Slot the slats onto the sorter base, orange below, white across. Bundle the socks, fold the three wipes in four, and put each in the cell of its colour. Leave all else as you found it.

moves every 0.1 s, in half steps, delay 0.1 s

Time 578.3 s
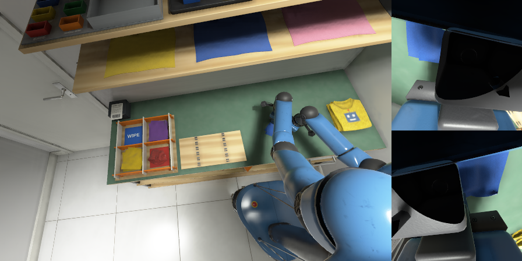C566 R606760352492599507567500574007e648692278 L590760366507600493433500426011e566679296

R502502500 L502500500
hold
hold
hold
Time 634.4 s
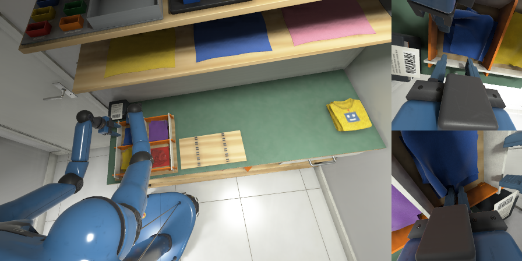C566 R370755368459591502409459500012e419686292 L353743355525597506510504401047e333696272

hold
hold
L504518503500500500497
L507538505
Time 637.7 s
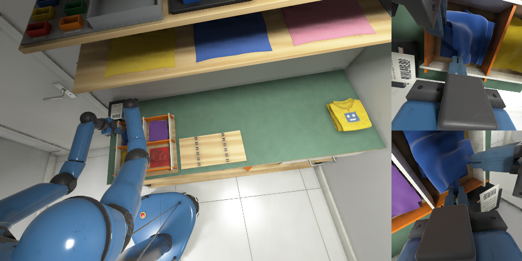C566 R370742368460591502409460500012e419672292 L356744354525597506510503401002e334683271

hold
hold
L500498500
hold
R502496500500502500500 L498496500
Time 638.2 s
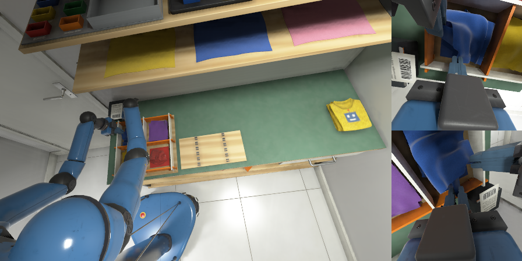C566 R370742368460591502409460500012e419673292 L356744354525597506510503401002e334683271

R504490499498506500500 L498488500502500500500
R509482497496512499500 L496480499504500501500
R512472498496518499500 L494470499506502503500
R516464498494524497500 L492460501506502503500
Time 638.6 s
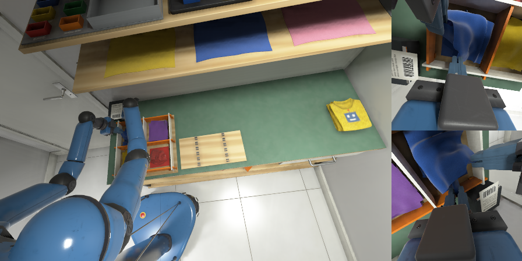C566 R372739368460592503409460509012e420675290 L355740354525597508509506401002e333684270

R521458497492530497500 L492452501508500501500
R521454497492532497500 L490448500510500501500
R519454497492534497500 L490450502510500503500
R516458498492534499500 L491454503508500503500
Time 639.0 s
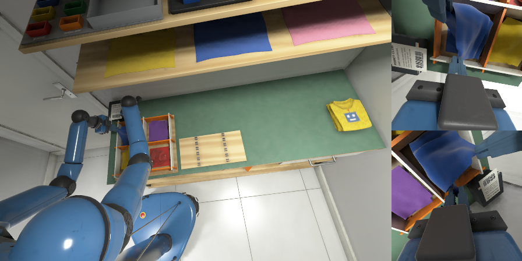C566 R376730367463593507412463530012e422678286 L353730354523596514509512401002e333685267

R512468498496534501500 L493466503508500503500
R508476499498534502500 L495474503508500503500
R506478501497534504500 L497478504508498503500
R506478501497534504500 L495476505509498505500
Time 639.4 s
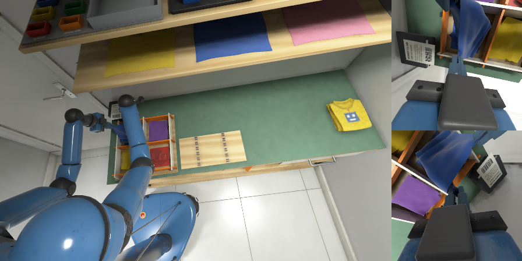C566 R379723367465593514424463553011e423680283 L352723355521596520509518402002e333686266

R508478501499534504500 L495478505509500505500
R506476501500534502500 L497478504508500503500
R506478499498534502500 L497478504508498503500
R506478501497534504500 L495478503507498505500
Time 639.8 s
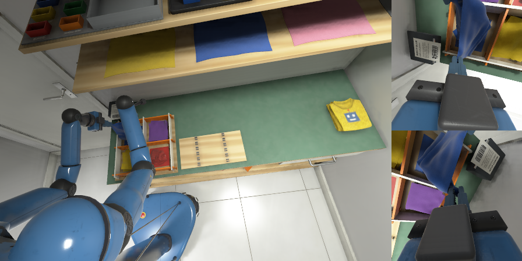C566 R380718367468592522442462572011e423682280 L351718356518595526509525404002e333686265

R508478501499534504500 L495476503509500505500
R508478501499534504500 L497476504510500503500
R506478499497534504500 L497478506508498503500
R506476499498534502500 L495478505507498505500
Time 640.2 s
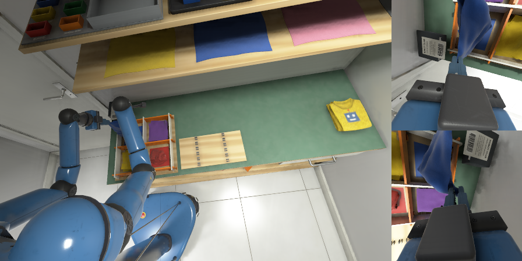C566 R382713367472591530467462586011e423683278 L350713357514593533509532406002e334687264

R506476501498534502500 L495476505507500505500
R506478501499534504500 L495478505508500503500
R506478499499534506500 L497478506510498503500
R504480499500534510500 L497480504510498503500
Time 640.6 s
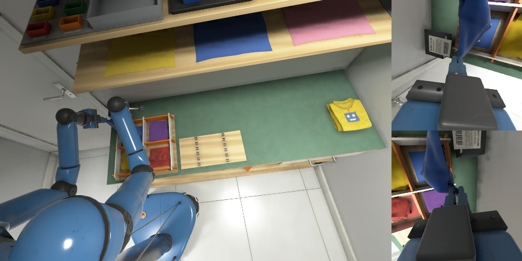C566 R383708367478591535492462592011e422684277 L349708359510592539509538408002e334687264

R504480501502532512500 L497480504508498503500
R504480501502532512500 L497480506507498505500
R502480500502532512500 L497480506509500505500
R502482500502532514500 L497480506510500503500
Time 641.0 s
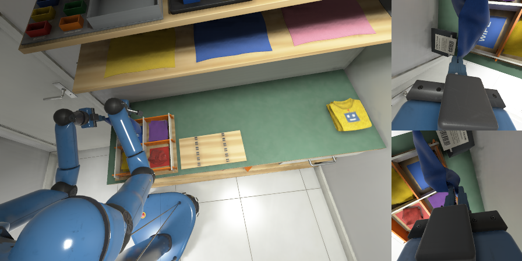C566 R384703368479588542519461590004e422685275 L349704360507589544508544410002e334687263

R502482500502532514500 L497480504508498503500
R504480501502530514500 L497480504508498503500
R504480499502530512500 L497480506508498503500
R504480499502532512500 L497482506508498503500
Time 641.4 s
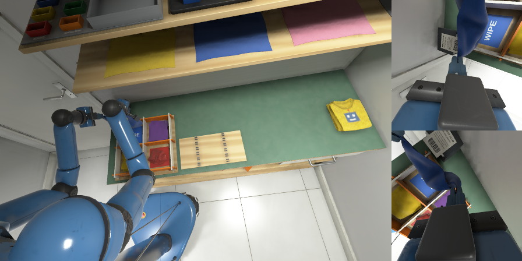C566 R385699368481585548544463582004e422685273 L348699361504587550508549413002e335687263

R502482500502532514500 L497480506510498503500
R502480500502532514500 L497480504510498503500
R502480500502532514500 L497480504508500503500
R504480501502532512500 L497480504508500503500
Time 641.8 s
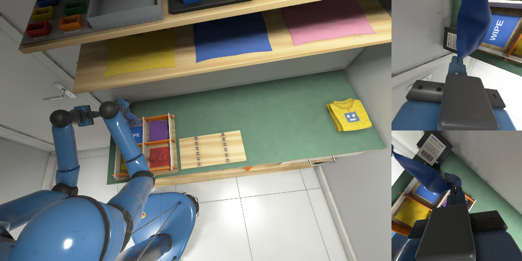C566 R385696368484583553564468570004e422686272 L348695362502584554508554416002e335687262

R504480501502532514500 L497480504508498503500
R502478500502530516500 L499480504508498503500
R502478498504528517500 L499478504508498503500
R502478498503530519500 L500478502508498503500
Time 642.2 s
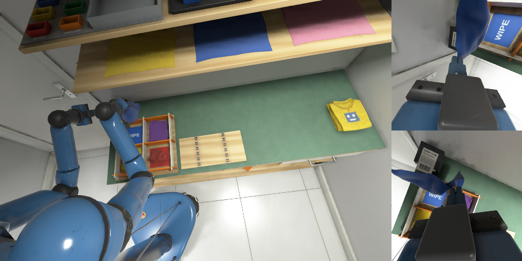C566 R386691368488581558582476551004e421686272 L347691363499581559507559420002e336687262

R500478500503530519500 L500478502508498503500
R502476500505528519500 L500478502508498503500
R502478500503528519500 L500478502506498503500
R502480500504528517500 L500478502506498503500
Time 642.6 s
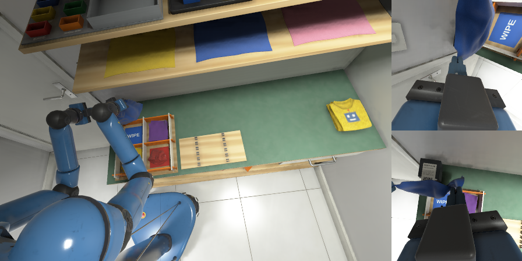C566 R387686368490577563594488531004e421686271 L347686363497577563507563423002e336687263

R502480500504526517500 L500478502506498503500
R500484498502522514500 L500482502506498503500
R500486498502516510500 L500488502
R500492500501510506500 L500492502504500501500
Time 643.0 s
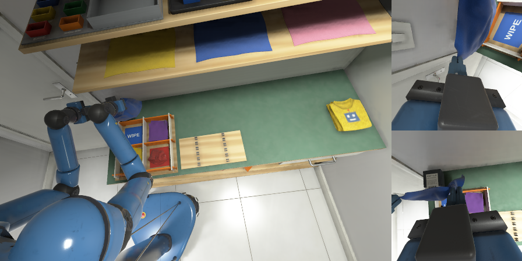C566 R387682368493575566599499513004e420686271 L347682364494575566507566425002e337687263

R502496500
hold
hold
R500500500
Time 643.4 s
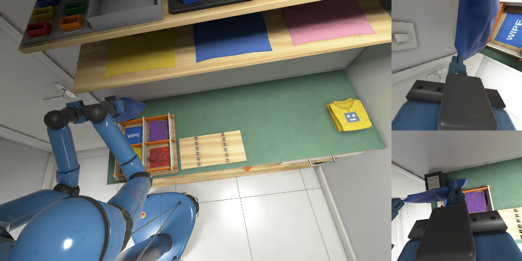C566 R387682368493575566600500510004e419685271 L347682364494574567507567426002e337687263

hold
hold
hold
hold
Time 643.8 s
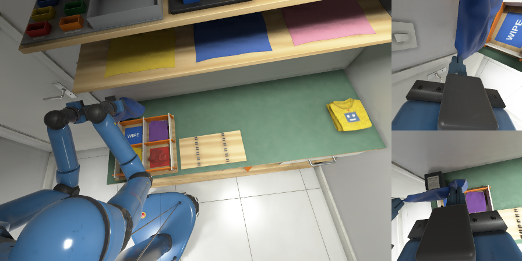C566 R387682368493575566600500510004e419685271 L347682364494574567507567426002e337687263

hold
hold
hold
hold
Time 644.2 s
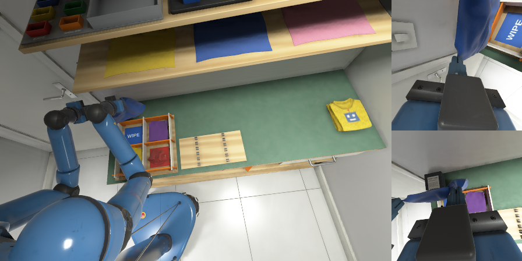C566 R387682368493575566600500510004e419685271 L347682364494574567507567426002e337687263

hold
hold
hold
hold
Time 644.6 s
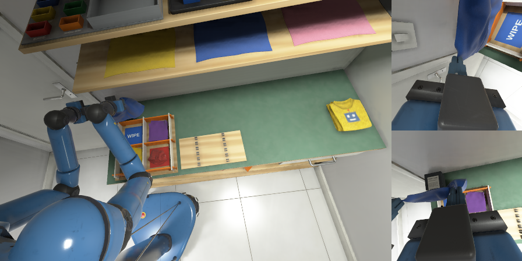C566 R387682368493575566600500510004e419685271 L347682364494574567507567426002e337687263

hold
hold
hold
hold
B500499500
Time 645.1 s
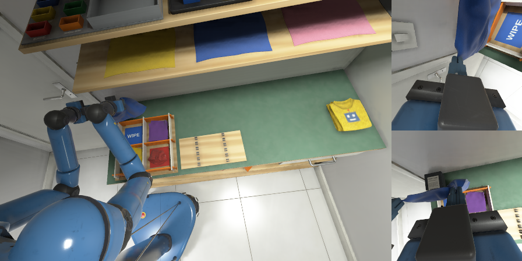C566 R387682368493575566600500510004e419685271 L347682364494574567507567426002e337687263

B500496500
B500492500
L502498498 B500488500
B500484500
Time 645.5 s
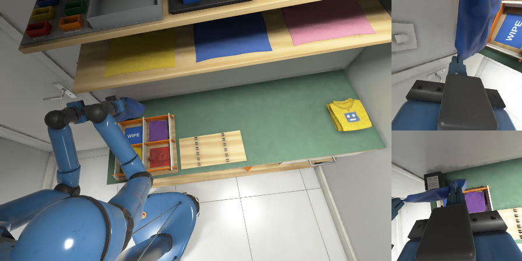C566 R389682368493575566600500510004e423685272 L349682364494574567507567426002e340687263

B500479500
B500475500
B500472500
B500468500
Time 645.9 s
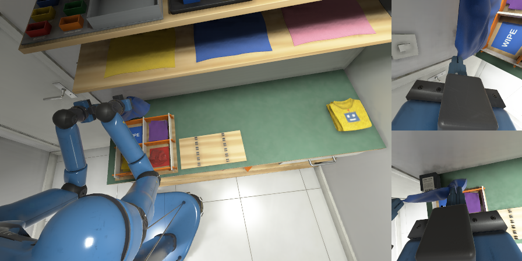C566 R399682369493575566600500510004e433685273 L359682365494574567507567426002e351687264

B500464500
B500461500
B500458500
B500454500
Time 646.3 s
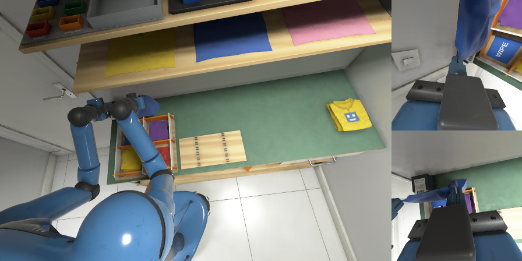C566 R418682370493575566600500510004e450685274 L377682366494574567507567426002e368687265

B500451500
B500449500
B500446500
B500444500
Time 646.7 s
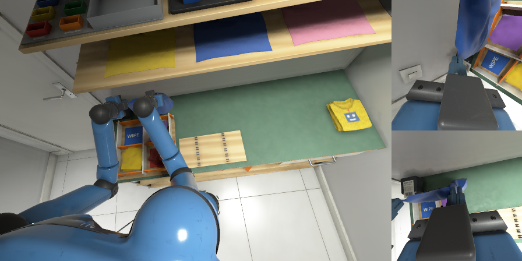C566 R437682372493575566600500510004e473685276 L397682368494574567507567426002e390687267

B500442500
B500440500
B500438500
B500437500
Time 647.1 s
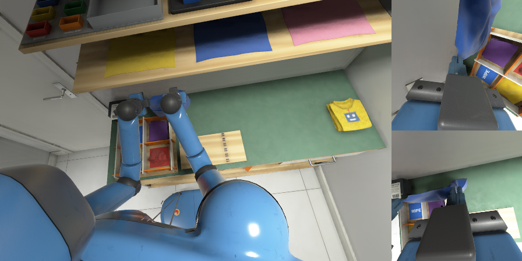C566 R467682374493575566600500510004e500685278 L427682370494574567507567426002e417687269

B500436500
B500435500
B500434500
B500434500
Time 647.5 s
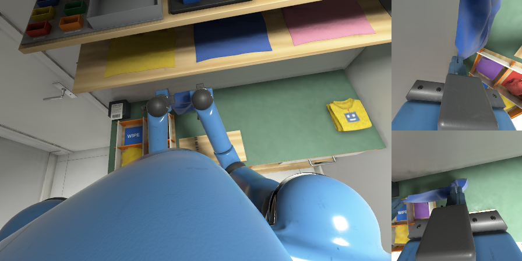C566 R496682376493575566600500510004e528685280 L456682372494574567507567426002e446687271

B500434500
B500434500
B500435500
B500436500
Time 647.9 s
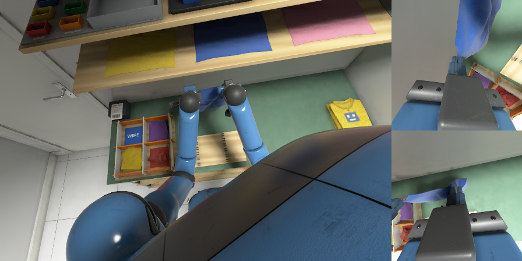C566 R522682378493575566600500510004e558685282 L482682374494574567507567426002e475687274

B500436500
B500438500
B500440500
B500441500
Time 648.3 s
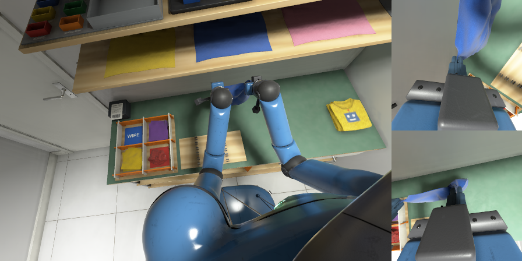C566 R550682380493575566600500510004e585685284 L510681376494574567507567426002e503687276

B500443500
B500446500
B500448500
B500451500
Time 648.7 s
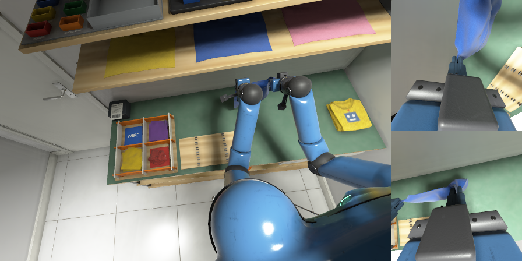C566 R575682382493575566600500510004e610685286 L535681378494574567507567426002e527687278

B500454500
B500457500
B500460500
B500463500
